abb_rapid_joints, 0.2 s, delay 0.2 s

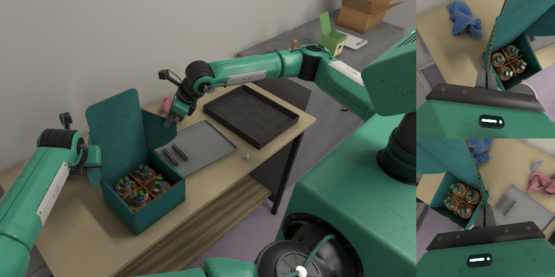R joints 87 23 -88 93 -107 65 32, 675 18 258, 36 33 -87, 65 -76 -2, 3. L joints 97 60 -101 102 -91 54 7, 662 299 257, 40 -30 -87, -58 -82 1, 3. Torso joints 697. Base. Camera 31 467 906, 52 -52 -68, -68 -74 4
T_ROB_R: MoveAbsJ [86.9,23.5,-88.0,92.7,-107.2,64.8,31.7], vmax, fine, tool0;
T_ROB_R: g_MoveTo 2.8;
T_ROB_L: MoveAbsJ [96.7,60.5,-101.3,102.3,-91.2,53.9,7.4], vmax, fine, tool0;
T_ROB_L: g_MoveTo 2.9;
Set_torso [696.8];
Set_base [0.0,0.0,0.0];

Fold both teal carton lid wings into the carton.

T_ROB_R: MoveAbsJ [87.5,21.3,-89.1,95.0,-113.5,68.3,46.8], vmax, fine, tool0;
T_ROB_R: g_MoveTo 5.2;
T_ROB_L: MoveAbsJ [97.5,59.7,-102.1,106.6,-99.8,55.3,25.0], vmax, fine, tool0;
T_ROB_L: g_MoveTo 5.6;
